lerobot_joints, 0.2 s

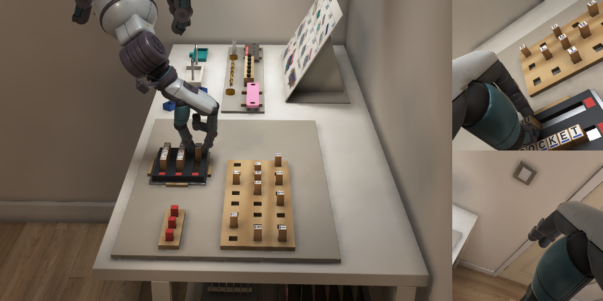R joints 99 50 -64 114 -114 94 -123, 669 -182 522, 0 0 -100, 100 0 0, 119, tips 21 -14 152, 30 130 154, 6 130 155. L joints 95 63 -121 112 27 -54 95, 620 349 60, 1 2 -100, -97 -25 -1, 2, tips 21 -42 153, 24 -73 155, 9 -56 78. Torso joints 552. Camera 984 -1036 768, -19 87 -45, 98 21 -1
{"right_j1.pos": 99.0, "right_j2.pos": 50.0, "right_j3.pos": -64.4, "right_j4.pos": 113.7, "right_j5.pos": -114.2, "right_j6.pos": 94.2, "right_j7.pos": -122.7, "right_grip.pos": 100, "right_thumb_x.pos": 21.3, "right_thumb_y.pos": -13.6, "right_thumb_z.pos": 151.9, "right_index_x.pos": 30.0, "right_index_y.pos": 129.6, "right_index_z.pos": 153.6, "right_middle_x.pos": 5.7, "right_middle_y.pos": 130.3, "right_middle_z.pos": 154.5, "left_j1.pos": 95.1, "left_j2.pos": 62.8, "left_j3.pos": -120.6, "left_j4.pos": 112.2, "left_j5.pos": 26.8, "left_j6.pos": -54.0, "left_j7.pos": 95.4, "left_grip.pos": 2, "left_thumb_x.pos": 21.3, "left_thumb_y.pos": -42.4, "left_thumb_z.pos": 153.0, "left_index_x.pos": 24.0, "left_index_y.pos": -72.9, "left_index_z.pos": 154.9, "left_middle_x.pos": 8.9, "left_middle_y.pos": -56.3, "left_middle_z.pos": 78.3, "t1.pos": 551.7}

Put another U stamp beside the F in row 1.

{"right_j1.pos": 99.0, "right_j2.pos": 50.0, "right_j3.pos": -64.4, "right_j4.pos": 113.7, "right_j5.pos": -114.2, "right_j6.pos": 94.2, "right_j7.pos": -122.7, "right_grip.pos": 100, "right_thumb_x.pos": 21.2, "right_thumb_y.pos": -13.5, "right_thumb_z.pos": 151.9, "right_index_x.pos": 30.0, "right_index_y.pos": 129.5, "right_index_z.pos": 153.6, "right_middle_x.pos": 5.7, "right_middle_y.pos": 130.2, "right_middle_z.pos": 154.5, "left_j1.pos": 94.8, "left_j2.pos": 62.9, "left_j3.pos": -120.6, "left_j4.pos": 112.1, "left_j5.pos": 26.5, "left_j6.pos": -53.8, "left_j7.pos": 95.5, "left_grip.pos": 0, "left_thumb_x.pos": 22.2, "left_thumb_y.pos": -49.7, "left_thumb_z.pos": 150.8, "left_index_x.pos": 24.9, "left_index_y.pos": -65.6, "left_index_z.pos": 152.4, "left_middle_x.pos": 8.9, "left_middle_y.pos": -55.7, "left_middle_z.pos": 78.9, "t1.pos": 551.7}
